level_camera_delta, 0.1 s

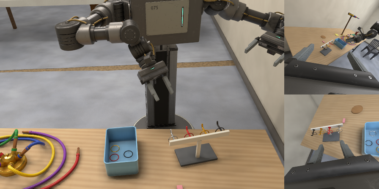R 58 564 788, 42 67 -61, -89 17 -42, 54. L 440 459 871, -75 24 -62, -65 -12 75, 110. Camera 786, -3 58 81, 100 5 0

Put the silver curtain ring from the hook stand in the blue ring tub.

R511535449493518497500 L500500500500500500500
